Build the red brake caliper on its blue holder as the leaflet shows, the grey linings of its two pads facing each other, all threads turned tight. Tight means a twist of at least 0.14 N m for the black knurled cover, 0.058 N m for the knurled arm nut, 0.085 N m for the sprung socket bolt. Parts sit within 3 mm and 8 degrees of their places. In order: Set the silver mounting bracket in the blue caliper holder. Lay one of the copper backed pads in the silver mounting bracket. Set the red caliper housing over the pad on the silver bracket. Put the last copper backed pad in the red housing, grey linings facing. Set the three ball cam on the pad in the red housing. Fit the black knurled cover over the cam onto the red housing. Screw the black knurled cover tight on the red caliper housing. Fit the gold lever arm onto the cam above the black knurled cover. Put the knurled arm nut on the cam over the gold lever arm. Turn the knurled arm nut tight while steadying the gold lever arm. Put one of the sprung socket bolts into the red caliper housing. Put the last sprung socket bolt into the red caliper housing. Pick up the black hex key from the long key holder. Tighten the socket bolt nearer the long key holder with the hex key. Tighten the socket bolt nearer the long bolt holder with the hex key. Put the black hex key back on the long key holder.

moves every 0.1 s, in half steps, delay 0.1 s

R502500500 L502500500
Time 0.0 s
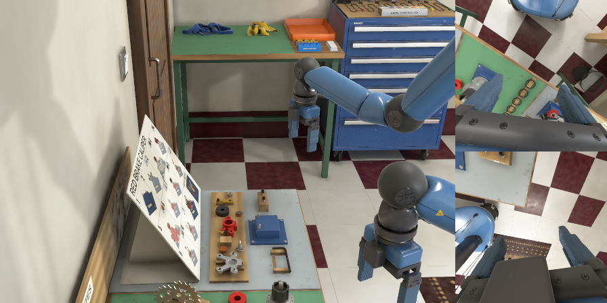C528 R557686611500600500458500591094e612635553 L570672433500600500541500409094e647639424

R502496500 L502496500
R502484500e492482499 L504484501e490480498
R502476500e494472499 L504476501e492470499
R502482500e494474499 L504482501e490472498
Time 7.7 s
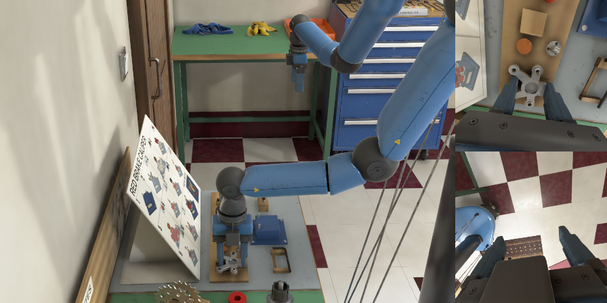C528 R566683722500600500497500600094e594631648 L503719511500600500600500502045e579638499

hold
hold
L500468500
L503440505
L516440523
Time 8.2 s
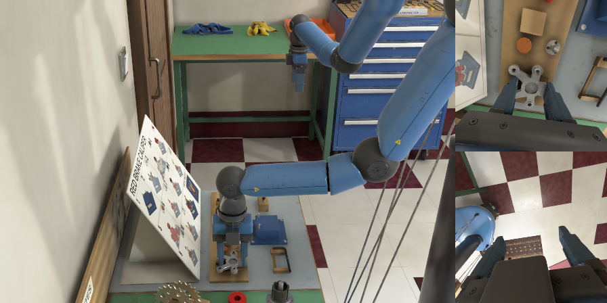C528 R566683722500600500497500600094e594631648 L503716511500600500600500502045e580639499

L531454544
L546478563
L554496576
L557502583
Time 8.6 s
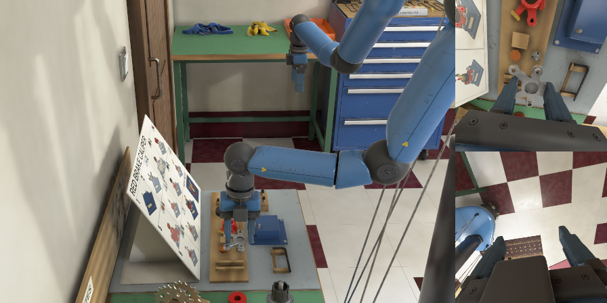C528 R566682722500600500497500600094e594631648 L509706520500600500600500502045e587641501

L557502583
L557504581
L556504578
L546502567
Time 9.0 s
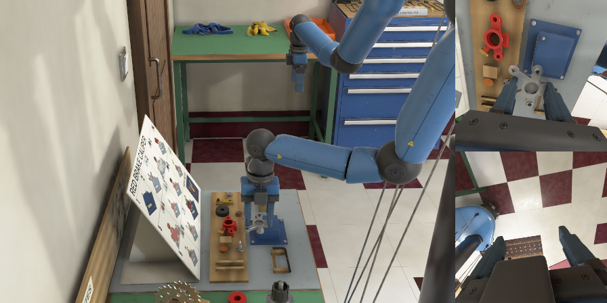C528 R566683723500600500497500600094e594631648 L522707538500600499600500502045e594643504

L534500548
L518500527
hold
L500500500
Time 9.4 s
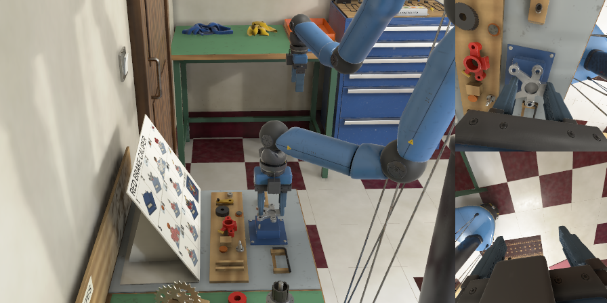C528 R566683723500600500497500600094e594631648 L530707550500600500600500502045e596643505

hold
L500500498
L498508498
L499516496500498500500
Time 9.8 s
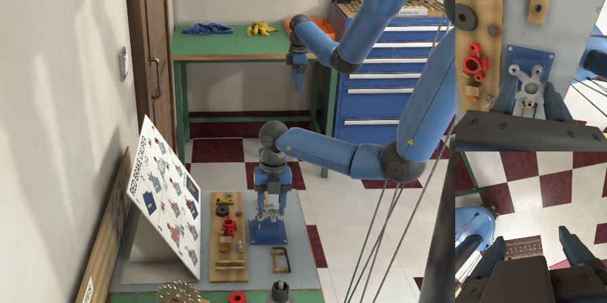C528 R566683722500600500497500600094e594631648 L530708549500600500600500502045e596643505

L498514498
L500510498
L500508500
L500508500
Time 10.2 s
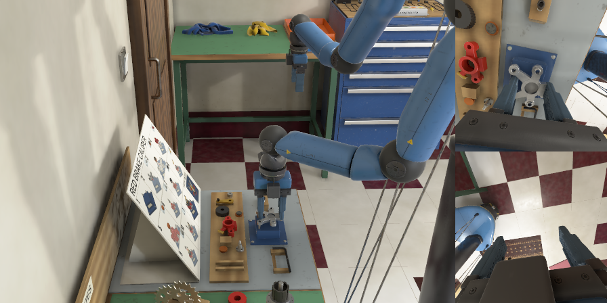C528 R566683723500600500497500600094e594631648 L530711549500600500600500502045e596643505

hold
hold
hold
L500504500
L500510500
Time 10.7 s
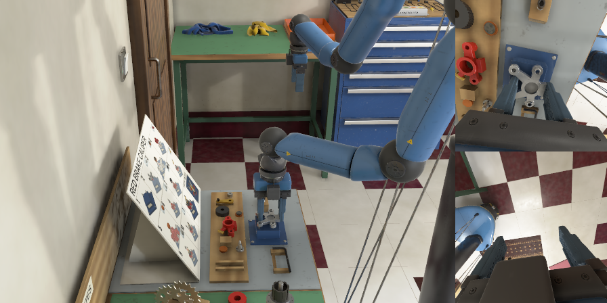C528 R566683723500600500497500600094e594631648 L530712549500600500600500502045e596643506

L500512500
L500510500
hold
hold
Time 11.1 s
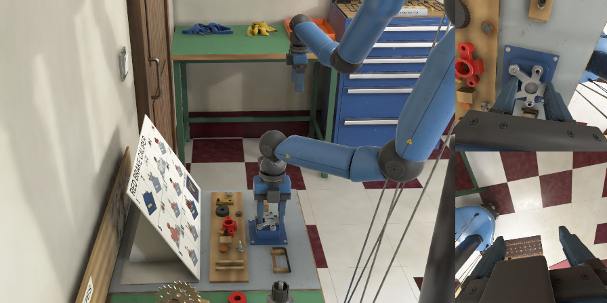C528 R566683722500600500497500600094e594631648 L530714549500600500600500502045e595643506

L500500498500500500510
L500500498500500500509
hold
hold
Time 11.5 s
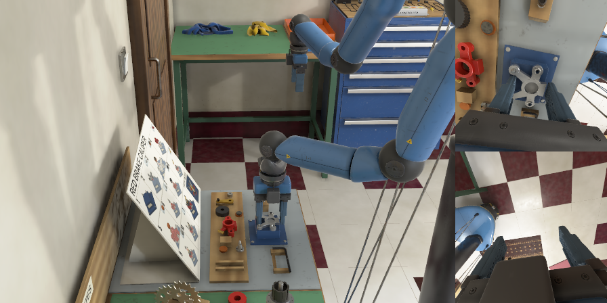C528 R566683723500600500497500600094e594631648 L530714549500600500600500502055e596643506

L500500500
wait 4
L493470505500504500500
L483446515500510500466
L459460536500522500500
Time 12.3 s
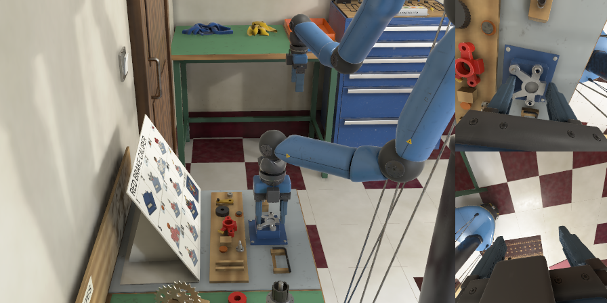C528 R566683722500600500497500600094e594631648 L529712549500600500600500501054e595643506

L436484556500534500500
L424496566500540500500
L426504565500540500500
L445518548500530500500
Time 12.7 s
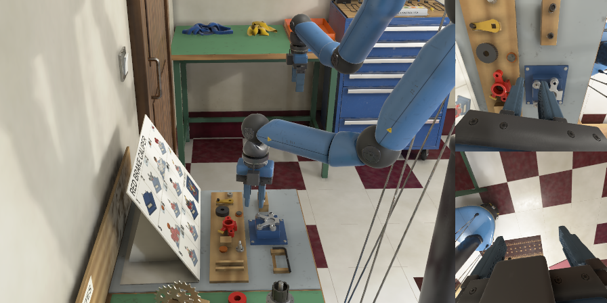C528 R567682722500600500497500600094e594631648 L517707560500600500598500478020e582637516

L469528527500518500500
L488520508
L498506500
hold
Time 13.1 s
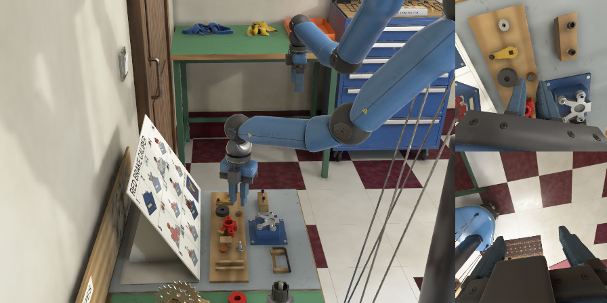C528 R566683723500600500497500600094e594631648 L508711568501600499593499463020e571629524

hold
L502516500
L502532500
L502532500
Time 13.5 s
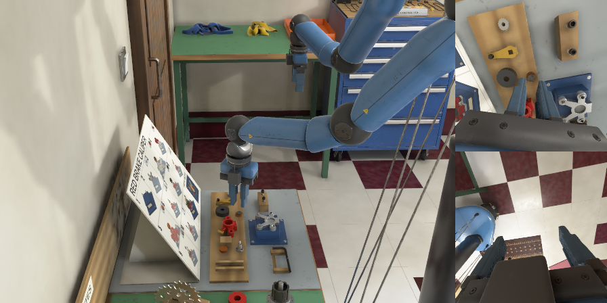C528 R566682722500600500497500600094e594631648 L508713567500600500593500463020e570629524

L500524500
L502518500
L502512498
L500506500
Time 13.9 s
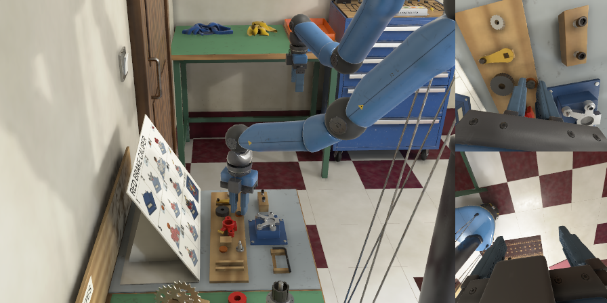C528 R566683723500600500497500600094e594631648 L509719567500600500593500463020e568626526

hold
hold
L500498500502500500480
hold
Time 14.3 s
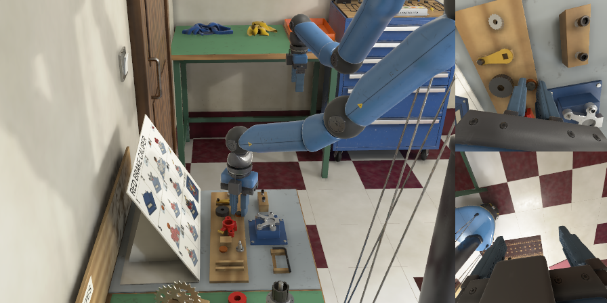C528 R566683723500600500497500600094e594631648 L509720568500600500593500463020e567626526

L500500498500500500500
hold
hold
hold
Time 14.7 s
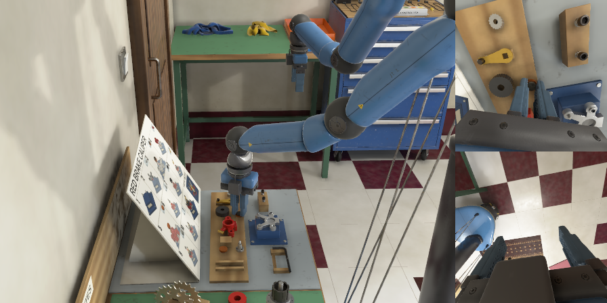C528 R566683722500600500497500600094e594631648 L509720567500600500593500463015e568626526

L500472500
L502444498
L509436493
L519440483
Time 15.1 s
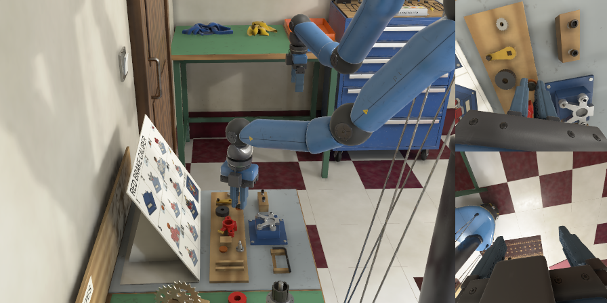C528 R566683723500600500497500600094e594631648 L509712567500600501593500463015e571629524

L541462464
L560488447
L567500440
L567502442
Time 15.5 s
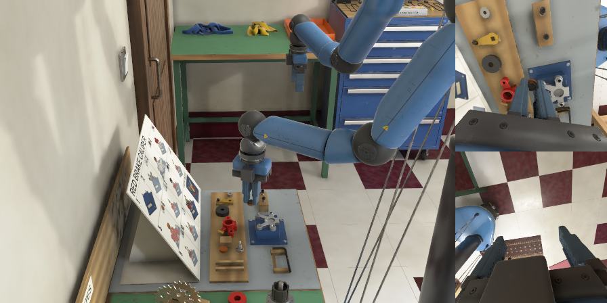C528 R566683723500600500497500600094e594631648 L517705560500600501593501463015e583637515

L557502451
L543502463
L522502479
hold
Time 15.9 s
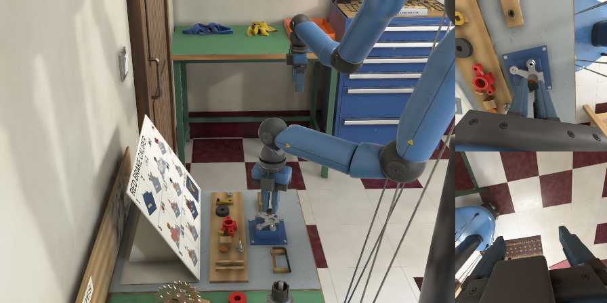C528 R566682722500600500497500600094e594631648 L530705549500600501593500463015e596643505

hold
hold
L500510500493500503500
L500518500487500506500
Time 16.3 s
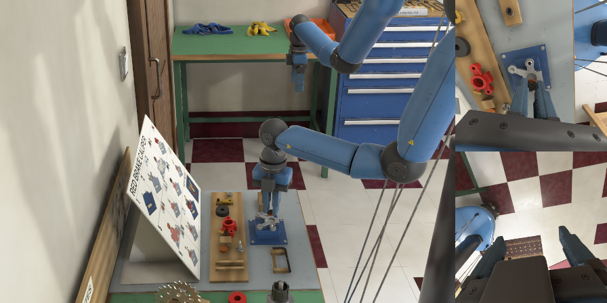C528 R566683723500600500497500600094e594631648 L530706549500600500593500463015e597643505

L500518502485500508500
L500516502487500506500
L500512500
L500508500
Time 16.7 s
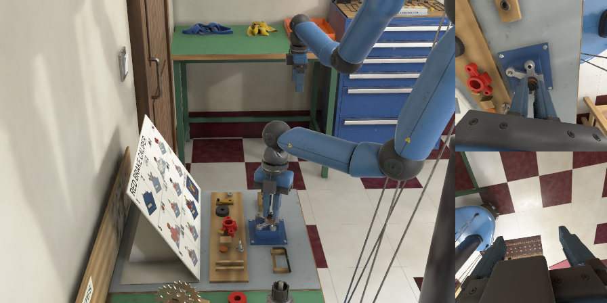C528 R566683723500600500497500600094e594631648 L530710549495599490593500463015e596643507

L500506498
hold
L502502500
L501502504
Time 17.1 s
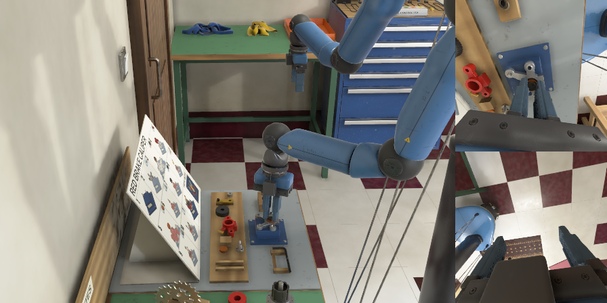C528 R566683722500600500497500600094e594631648 L530711549495599490593500463015e596642507

L501500504
hold
L500500500507500497500
L500500498513500496500
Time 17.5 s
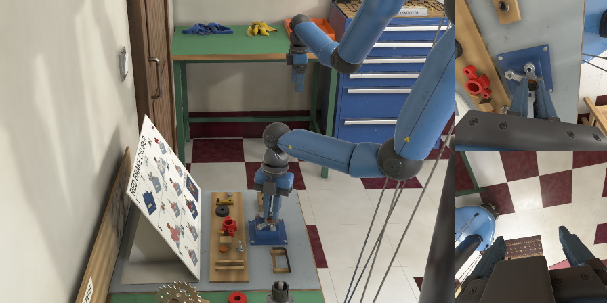C528 R566683723500600500497500600094e594631648 L530711550496599490593500463015e596642508

L500500498515500494500
L500500498513500494500
L500502498
L500504500502500498500
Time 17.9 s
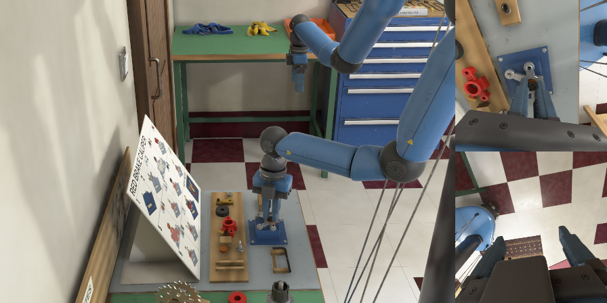C528 R566682722500600500497500600094e594631648 L530711549500600500593500464015e596643506

L500504500
L500504500
hold
hold
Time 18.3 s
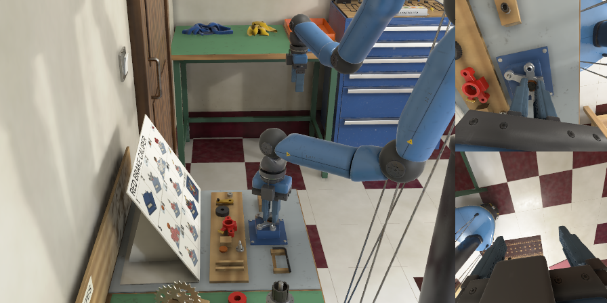C528 R566683723500600500497500600094e594631648 L530712549500600501593500464015e596643505

L500500498500500500510
L500500498500500500509
L500500500
hold
hold
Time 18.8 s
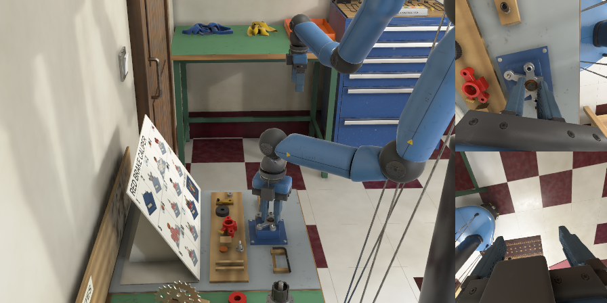C528 R566683723500600500497500600094e594631648 L530712549500600501593500464024e596643505

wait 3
L488478500500494500500
L471458501500486500526
L446470505500470500500
L423492509500458500500
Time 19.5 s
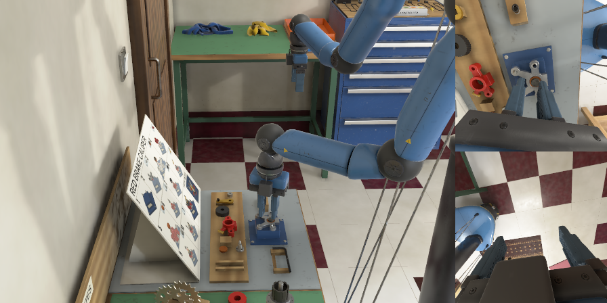C528 R566682722500600500497500600094e594631648 L527708549500600501595500468024e594642506

L413502510500454500500
L415502508498456500500
L432502507498462500500
L450500506500472502500
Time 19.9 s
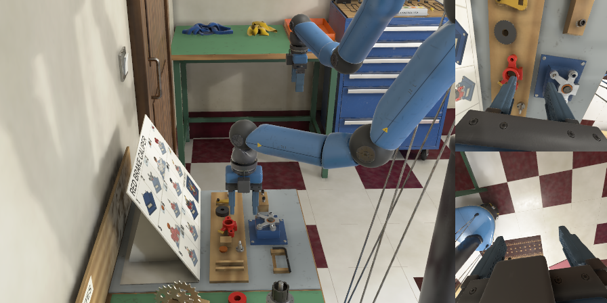C528 R566683723500600500497500600094e594631648 L509707551500600500600500501050e578636513

L473500502502484502500
hold
L502498498500500500500
L502500500
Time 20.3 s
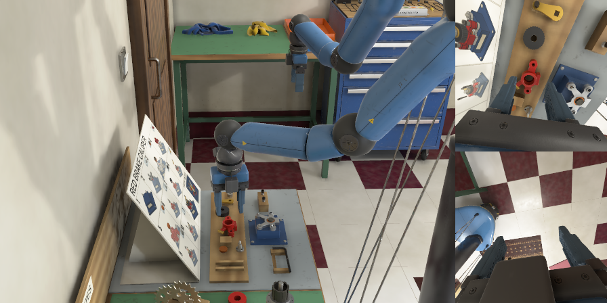C528 R566683723500600500497500600094e594631648 L502708552500600500599500515050e571632516

hold
hold
hold
hold
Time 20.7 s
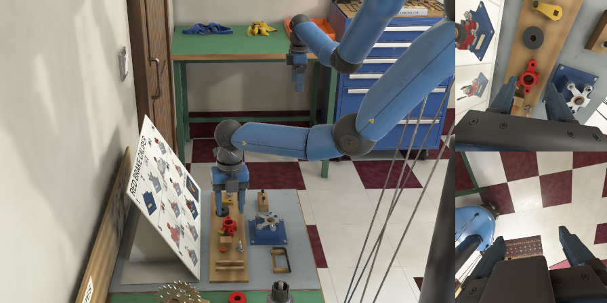C528 R566683723500600500497500600094e594631648 L502708552500600500599500515050e571632516

L500514500
L500528502500502500500
L498532502
L498532502
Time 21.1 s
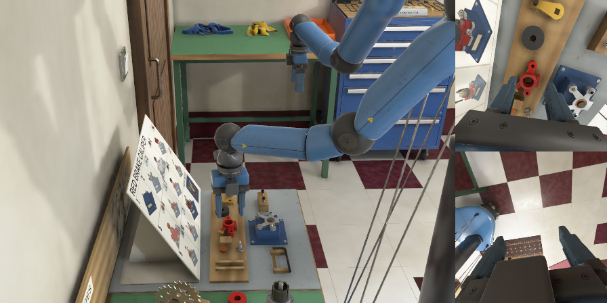C528 R566682722500600500497500600094e594631648 L502711552500600500599500514050e570631517

L498528500
L500520500
L500514500
L500512500
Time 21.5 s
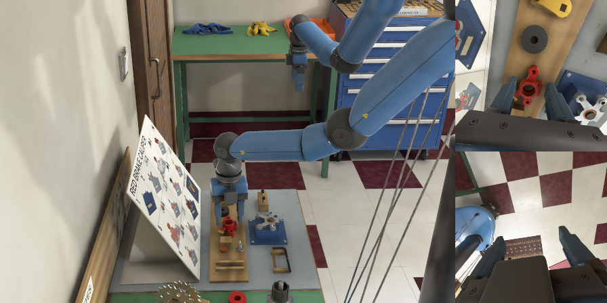C528 R566683723500600500497500600094e594631648 L501717552500600500599500514050e567629518

hold
hold
hold
hold
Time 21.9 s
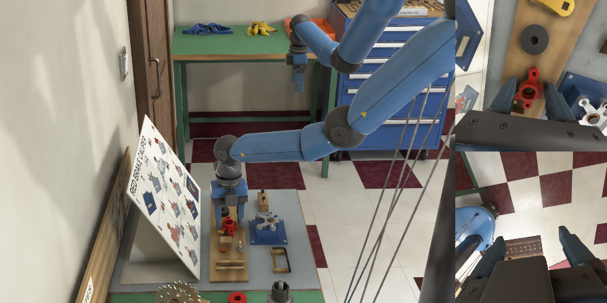C528 R566683723500600500497500600094e594631648 L501719552500600500599500514050e566628518

L500500500500502500460
L502500500500502500460
L500498500500500500460
L500500500500500500460
L500500500500500500490
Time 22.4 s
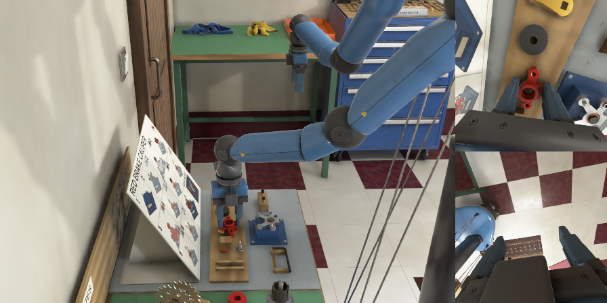C528 R566683722500600500497500600094e594631648 L501719552500600500599500513039e566628518

L500500500500500500490
L500500500500500500490
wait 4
L500470500
L502442498
L513434498
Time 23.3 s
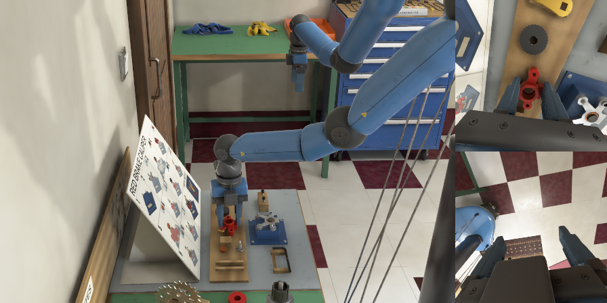C528 R566683723500600500497500600094e594631648 L501718552500600500599500513038e568629518

L529442499500502500500
L557466498500508500500
L582490496500510500500
L592502493500512500500
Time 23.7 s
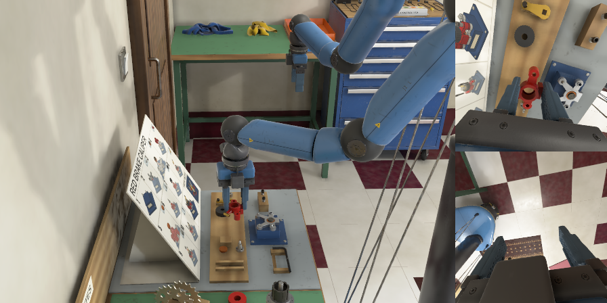C528 R566683723500600500497500600094e594631648 L508704552500600500599500511038e578636514

L590504493500512498500
L576504495500510498500
L555502497498506500500
L529502499
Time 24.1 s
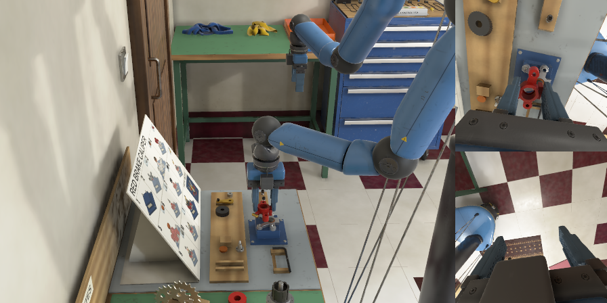C528 R566682722500600500497500600094e594631648 L527705551500600501600500502038e594642507

L508502499500502498500
hold
L498500500500500500500
L500500500
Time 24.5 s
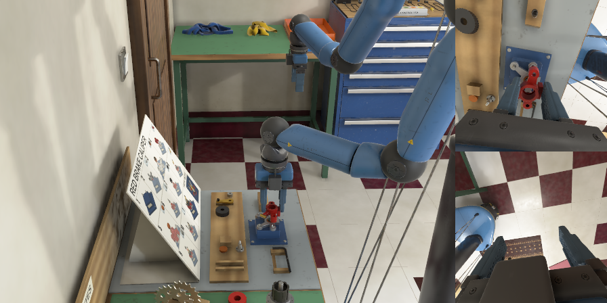C528 R566683723500600500497500600094e594631648 L531705551500600500600500501038e596643505

L500510500
L500520500
L500518500
L500512500
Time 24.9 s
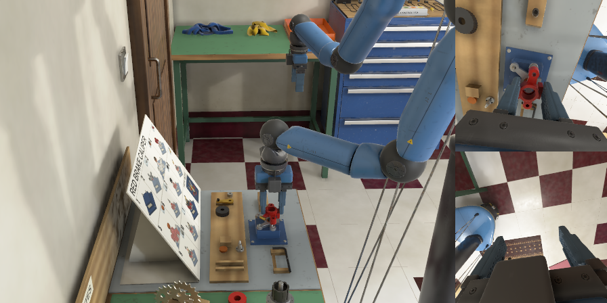C528 R566682722500600500497500600094e594631648 L530708551500600500600500501038e596643506

L500510500
L500508500
L500504500
hold
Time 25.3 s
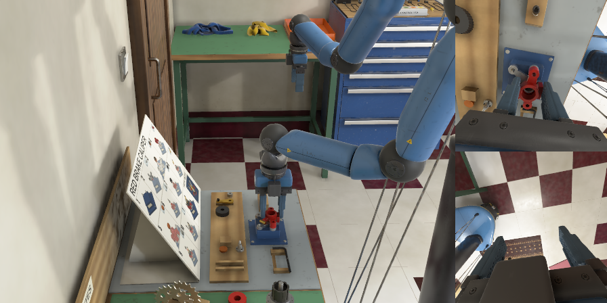C528 R566683723500600500497500600094e594631648 L530710551500600500600500501038e596643506

hold
hold
L500502500500500500510
L500502500500500500509
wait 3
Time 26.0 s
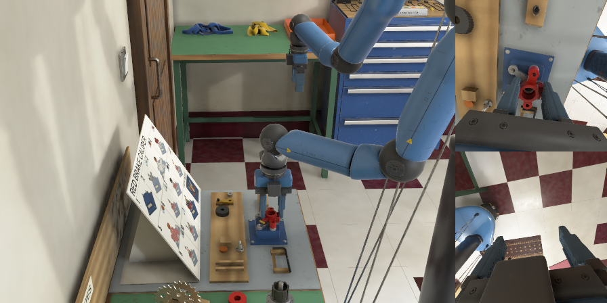C528 R566683722500600500497500600094e594631648 L530710551500600500600500501042e596643506

L500500500
hold
hold
L497472495
L488448490500500500479
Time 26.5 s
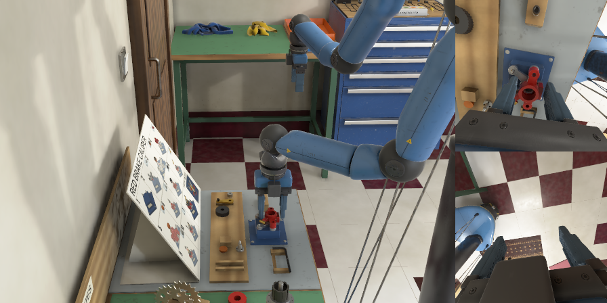C528 R566683723500600500497500600094e594631648 L530711551500600500600500501047e596643506

L464458474
L442480458
L430494448
L424500445
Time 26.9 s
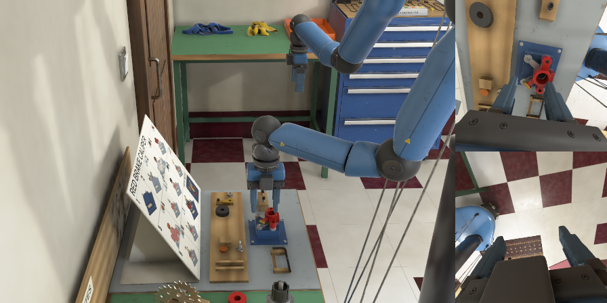C528 R567683723500600500497500600094e594631648 L525703547500600500600500501047e592642506

L422500444
L426502445
L432510448
L439522455
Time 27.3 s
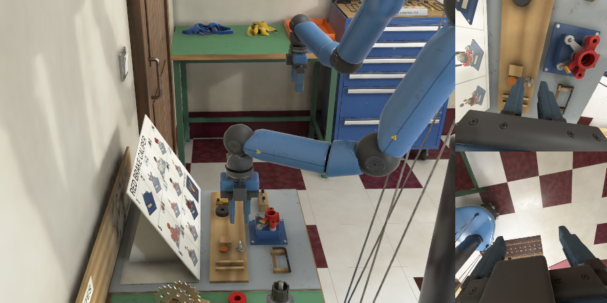C528 R566683722500600500497500600094e594631648 L506703533501600500600499501026e581638506

L462536473
L488542490
L500528500
hold
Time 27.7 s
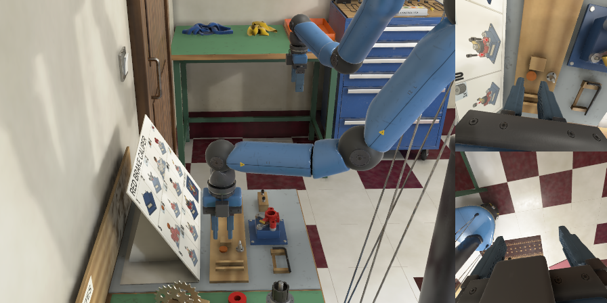C528 R566683722500600500497500600094e594631648 L497710526501600500600499501026e572635505

hold
hold
L500516500
L500532500
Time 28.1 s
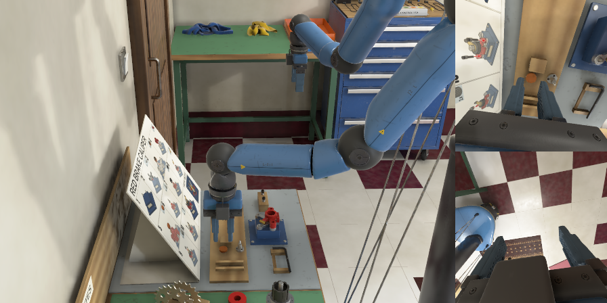C528 R566683723500600500497500600094e594631648 L497711527500600500600500501026e572635506

L500532500
L500524502
L502518500
L502514500
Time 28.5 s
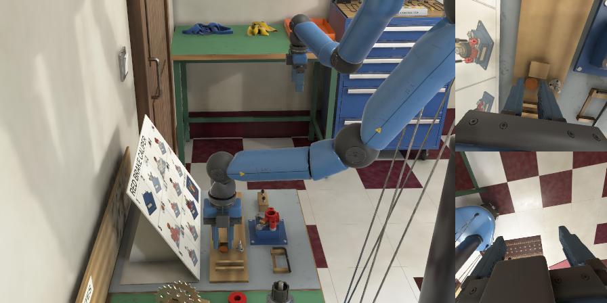C528 R566683722500600500497500600094e594631648 L497718527500600500600500501026e570633506

L500508500
hold
hold
L500498500500500500474
hold
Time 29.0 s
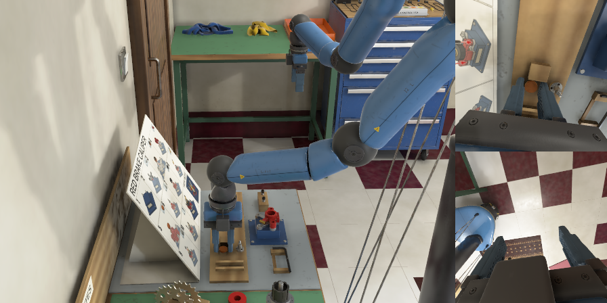C528 R566683722500600500497500600094e594631648 L497720527500600500600500501026e569633506

hold
hold
hold
hold
L500470500
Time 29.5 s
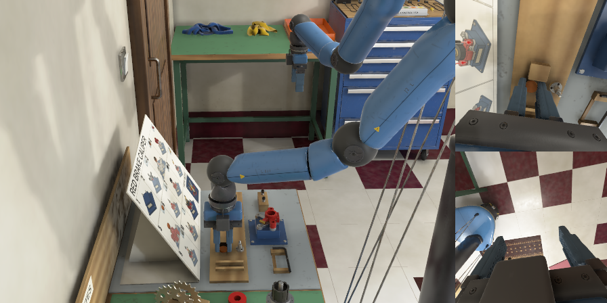C528 R566683722500600500497500600094e594631648 L497720527500600500600500501020e569633506

L500438500
L504426501
L511428504
L535446522
